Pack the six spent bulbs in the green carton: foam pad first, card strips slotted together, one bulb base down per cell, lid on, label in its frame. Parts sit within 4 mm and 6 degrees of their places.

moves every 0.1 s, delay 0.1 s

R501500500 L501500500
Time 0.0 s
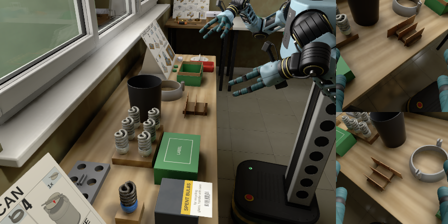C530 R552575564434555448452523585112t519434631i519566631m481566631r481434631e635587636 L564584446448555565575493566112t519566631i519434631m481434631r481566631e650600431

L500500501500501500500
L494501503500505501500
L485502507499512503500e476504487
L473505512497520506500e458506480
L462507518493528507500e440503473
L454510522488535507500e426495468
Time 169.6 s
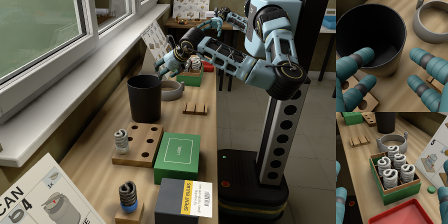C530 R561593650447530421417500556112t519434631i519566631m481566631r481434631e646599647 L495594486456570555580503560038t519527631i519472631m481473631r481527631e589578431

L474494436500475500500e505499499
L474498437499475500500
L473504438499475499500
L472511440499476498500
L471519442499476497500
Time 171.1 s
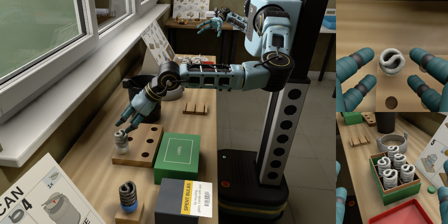C530 R561593650447531421417500556112t519434631i519566631m481566631r481434631e646599647 L466613429437577510515499599038t519527631i519472631m481473631r481527631e578570430

hold
L501499500
hold
hold
L502499501
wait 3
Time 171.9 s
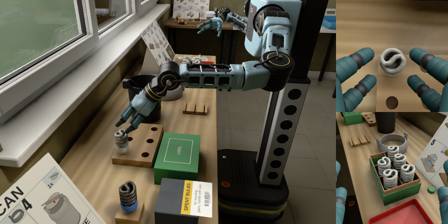C530 R561593650447531421417500556112t519434631i519566631m481566631r481434631e646599647 L467613429437577509515500599038t519527631i519472631m481473631r481527631e578570430

L498502501500500497500t500507500i500494500m500493500r500506500
L494505501499500493500t500508500i500493500r500507500
L490508502498500489500
L487511503498500487500
L489513504498500489500m500498500
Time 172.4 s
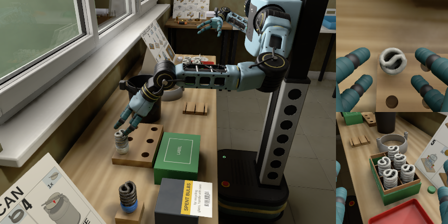C530 R561592650447531421417500556112t519434631i519566631m481566631r481434631e646599647 L465615430442581509515500599051t519534631i519467631m481467631r481533631e573572432

L492514504498500493500
L496517503
L499519501
L501519501
L501518500500500500500
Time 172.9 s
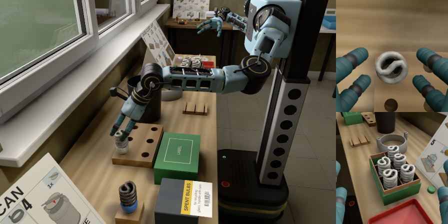C530 R561593650447531421417500556112t519434631i519566631m481566631r481434631e647599647 L462623431450587507515500599053t519535631i519466631m481466631r481534631e565577438

L501512500
L501506500
hold
hold
hold
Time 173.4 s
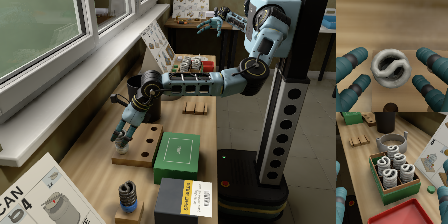C530 R561593650447531421417500556112t519434631i519566631m481566631r481434631e646599647 L462627431451587508515500599053t519535631i519466631m481466631r481534631e565578439

Lt500495500i500505500m500505500r500495500
hold
Lt500495500m500505500
Lt500496500i500505500m500505500r500495500
Lt500496500i500505500m500505500r500495500
Lt500496500m500505500
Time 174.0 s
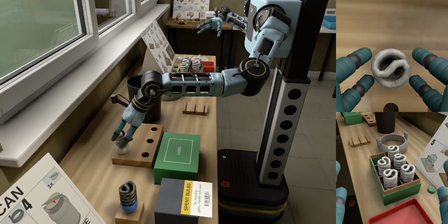C530 R561593650447531421417500556112t519434631i519566631m481566631r481434631e646599647 L462627431451587507515500599043t519529631i519471631m481471631r481529631e565578439

Lt500496500i500505500m500505500r500495500
Lt500496500i500505500m500505500r500496500
Lt500496500m500505500r500496500
Lt500498499i500503499m500503499
Lt500494498i500511497m500511497r500489497
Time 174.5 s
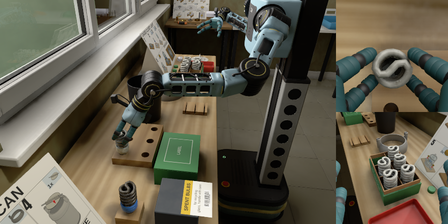C530 R561593650447531421417500556112t519434631i519566631m481566631r481434631e646599647 L462627431451587507515500599033t519525631i519475631m481476631r481524631e565578439

Lt500489497i500518494m500518494r500482494
Lt500488496i500520493m500520493r500481493
hold
hold
L500486500
L500473500
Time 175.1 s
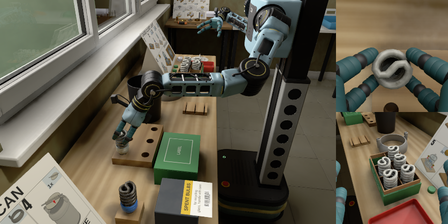C530 R561593650447531421417500556112t519434631i519566631m481566631r481434631e646599647 L462627431451587507515500599029t519523630i519477631m481478631r481522630e565578439

L501465500
L501466501
L501477501
L501487500
hold
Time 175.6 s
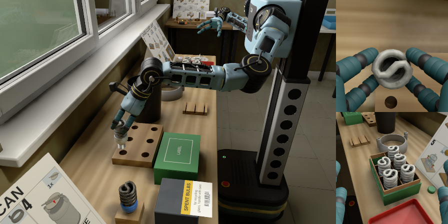C530 R561593650447531421417500556112t519434631i519566631m481566631r481434631e646599647 L462616431451587507515500599029t519523630i519477631m481478631r481522630e565574437

hold
hold
B499499500
B496492500
B489479500
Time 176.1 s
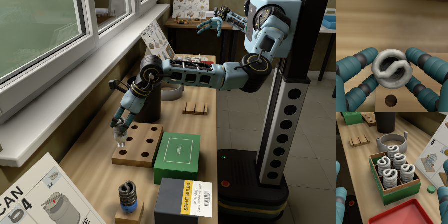C530 R562592651447531421417500556112t519434631i519566631m481566631r481434631e647599648 L462615431451587508515500599029t519523630i519477631m481478631r481522630e566574438

B484470500
B484470500
B489478500
hold
hold
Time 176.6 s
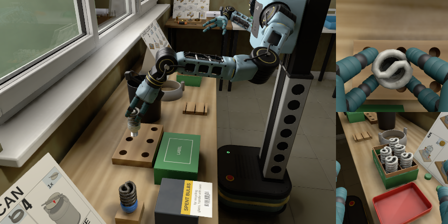C530 R571593664447530421417500556112t519434631i519566631m481566631r481434631e655599660 L472613445450586507515501599029t519523630i519477631m481478631r481522630e574574449

hold
L500500499
hold
hold
hold
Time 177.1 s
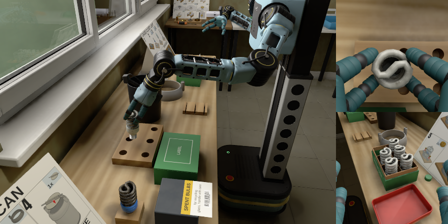C530 R570593662447530421417500556112t519434631i519566631m481566631r481434631e655599659 L471615443450587507515500599029t519523630i519477631m481478631r481522630e573574449

hold
hold
hold
hold
hold
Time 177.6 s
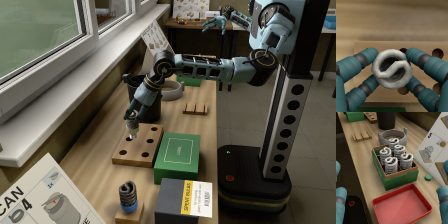C530 R570593662447531421417500556112t519434631i519566631m481566631r481434631e655599659 L471615443451587507515500599029t519523630i519477631m481478631r481522630e573574449

hold
L506490507500503500500t499490498
L513480516500506500500
L521466526500509500500
L527458533500512500500
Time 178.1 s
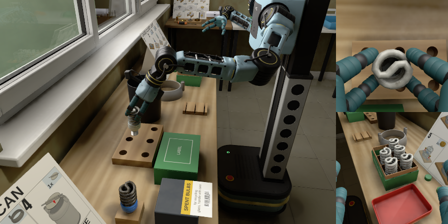C530 R570593662447531421417500556112t519434631i519566631m481566631r481434631e655599659 L474610447451587510520500598029t519523630i519477630m481478631r481522630e577572446

L530452538500514500500
L532450541500515499500
L533451543500516499500
L534455545500517499500e513478492
L537462548500518499500e510494496
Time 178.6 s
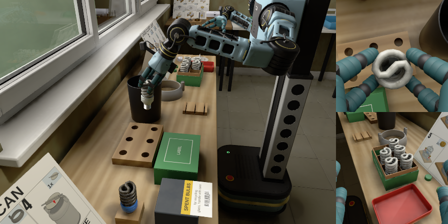C530 R570593662447531421417500556112t519434631i519566631m481566631r481434631e655599659 L484592461453587517537502593029t519523630i519477630m481478631r481522630e583562441

L539471551501519499500e508508499
L541484554501521499500e504517502
L542495556500522499500
L542504557500522499500
L541509557500522499500
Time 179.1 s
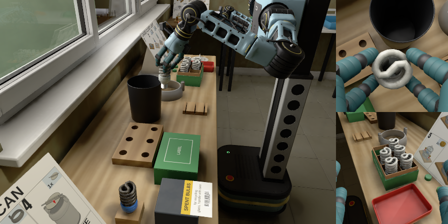C530 R570593662447531421417500556112t519434631i519566631m481566631r481434631e655599659 L500584483460587529561502579029t519523630i519477630m481478631r481522630e587564441

L540512558500522498500
L538513559500522498500
L534514561500522499500
L531514562501523499500
L527515563501523499500e474504510
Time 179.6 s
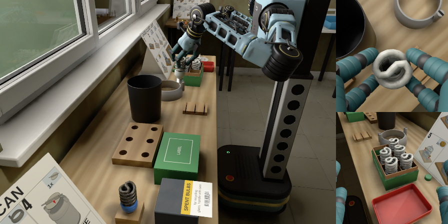C530 R570593662447531421417500556112t519434631i519566631m481566631r481434631e655599659 L515589508471588538582502557029t519523630i519477630m481478631r481522630e587567441

L524515564501523499500
L521514567501524499500
L519514569500524500500
L518513569500524500500
L518513569500524500500
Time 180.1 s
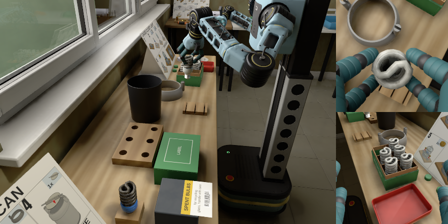C530 R570593662447531421417500556112t519434631i519566631m481566631r481434631e655598659 L525596538488588545597501525029t519523630i519477630m481478631r481522630e569579454

L517513568500524500500
L517513568500523500500
L516513567500523500500
L515513565500522500500
L513511555500519500500
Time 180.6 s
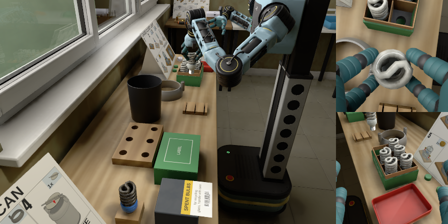C530 R570593662447531421417500556112t519434631i519566631m481566631r481434631e655599659 L530601563503589546600500495029t519523630i519477630m481478631r481522630e556587472

L510508542501514500500
L507505525501509500500
hold
hold
hold
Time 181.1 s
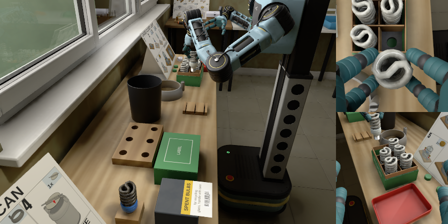C530 R570593662447530421417500556112t519434631i519566631m481566631r481434631e655599659 L534604577510589545598500478029t519523630i519477630m481478631r481522630e550589487

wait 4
L500499498
hold
hold
hold
L504499511
L507501524
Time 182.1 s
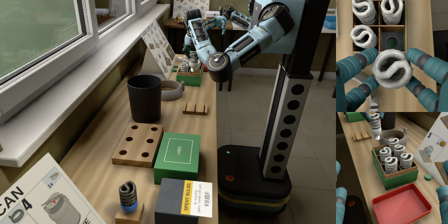C530 R570593663447530421417500556112t519434631i519566631m481566631r481434631e655599659 L533604577510589545598500478029t519523630i519477630m481478631r481522630e550589487

L510509535
L510518537501499501500
L509530526503499503500
L507537511506500504500
L505536499507500504500
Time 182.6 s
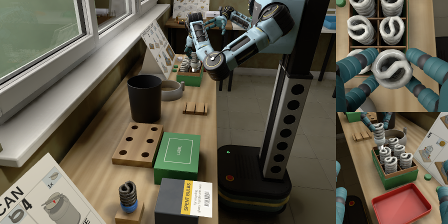C530 R570593663447530421417500556112t519434631i519566631m481566631r481434631e655599659 L537613590509588547598502478029t519523630i519477630m481478631r481522630e551593495

L503531495507500504500
L503523494506500504500
L503516496504500503500
L503509497503500502500
L502506497502500502500
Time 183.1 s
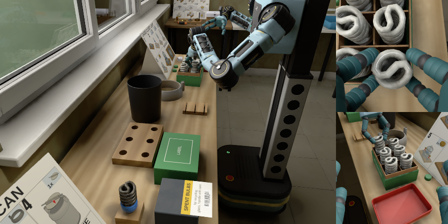C530 R570593663447530421417500556112t519434631i519566631m481566631r481434631e655599659 L538622589505585553597508479029t519523630i519477630m481478631r481522630e556597490

L502503496
L502502496500500500500
L502500496498500499500
L501500498497500498500
L501500499497500498500
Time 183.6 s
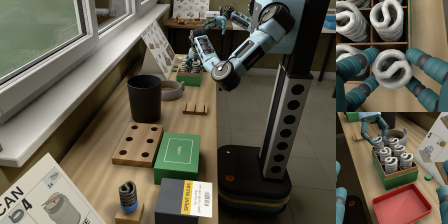C530 R570593663447530421417500556112t519434631i519566631m481566631r481434631e655599659 L538623588505585553597508479029t519523630i519478630m481478631r481522630e557597488

L500501500497500498500
hold
hold
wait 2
L500500499
L500501499
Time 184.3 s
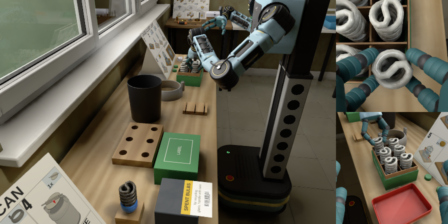C530 R570593663447530421417500556112t519434631i519566631m481566631r481434631e655599659 L538624588506586551597506478029t519523630i519478630m481478631r481522630e556597490

L500501500499500499500
L500502501
L499502502498500499500
L499502503498500499500
L498503504497500499500
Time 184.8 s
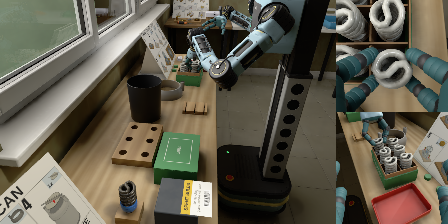C530 R570593663447530421417500556112t519434631i519566631m481566631r481434631e655599659 L538625589507587549598504478029t519523630i519478630m481478631r481522630e556597491

L498504504497500498500
L498505503497500498500
L499505502497499498500
L500504500
L501503499
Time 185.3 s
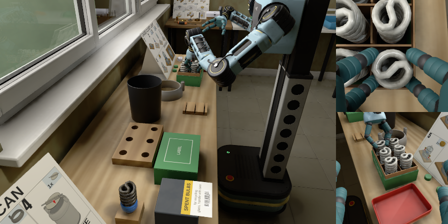C530 R570593663447530421417500556112t519434631i519566631m481566631r481434631e655599659 L537627591510588546598500479029t519523630i519478630m481478631r481522630e554597495

hold
L501501499
hold
hold
L501499499
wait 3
L501500499t500492498i500513496m500514496r500486496
Lt500497499i500505499m500505499r500495499
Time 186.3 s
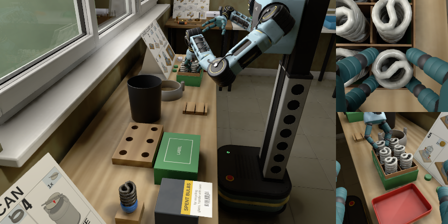C530 R570593663447530421417500556112t519434631i519566631m481566631r481434631e655599659 L537627591510589545598500479030t519523630i519477630m481478631r481522631e554597495

Lt500501500i500499500m500499500r500501500
Lt500503500i500497500m500497500r500503500
hold
hold
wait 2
L500487499
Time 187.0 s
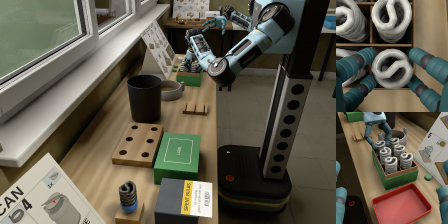C530 R570593663447530421417500556112t519434631i519566631m481566631r481434631e655599659 L537627591510589545598500479036t519526630i519474631m481475631r481525631e554597495

L500474497i500499500m500498500r500501500
L499464487502500500500t500501500
L497463474503500499500r500502500
L494473456505500499500i500499500
L491486442507500498500
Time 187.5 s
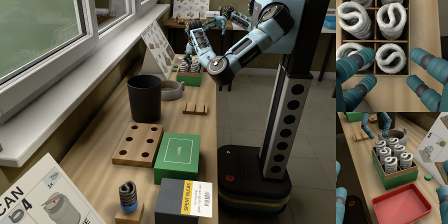C530 R570593663447530421417500556112t519434631i519566631m481566631r481434631e655599659 L536616586510588547598500479037t519527630i519474631m481473631r481527631e553594493

L490497432507500498500
L490501429507500498500
L489502428507500498500
L489502428507500498500
L489503428507499498500
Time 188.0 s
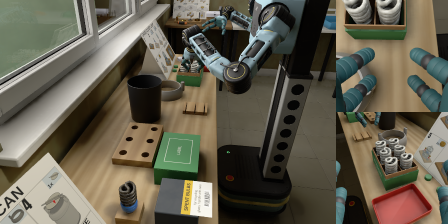C530 R570593662447530421417500556112t519434631i519566631m481566631r481434631e655599659 L532614559511582556598500480038t519527630i519473631m481473631r481527631e563591469

L489503428506499498500
L489503427506499499500
L489502427506500499500
L489502428507500499500
L489502428506500498500
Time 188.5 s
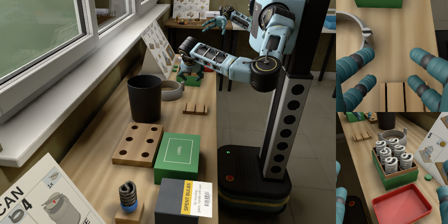C530 R570593662447530421417500556112t519434631i519566631m481566631r481434631e655599659 L527615527513575565598500481038t519527630i519473631m481473631r481527631e582576446

L489502428503499499500
L489501428499499500500
L489501429493499501500
L490500430488499502500
L490501430485500503500
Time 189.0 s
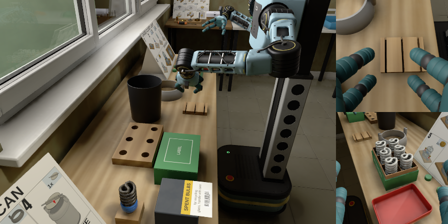C530 R570593662447530421417500556112t519434631i519566631m481566631r481434631e655599659 L522616500512575565598500482038t519527630i519473631m481473631r481527631e587564441

L490500430484500503500
Re500500500 L490500430484500503500e498471500
L490500429483499502500e500483500
L490501429483499502500
L490501429483499502500
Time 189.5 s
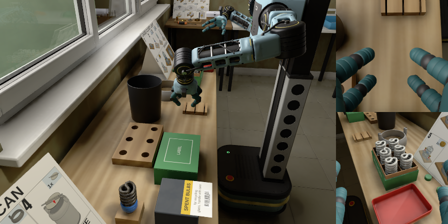C530 R570593662447530421417500556112t519434631i519566631m481566631r481434631e655598659 L518616471508587548599500483038t519527630i519473631m481473631r481527631e587550439

L490501429483499503500
L490501430483499503500
L491502430482499503500
L491502433482499502500
L492502443484499502500
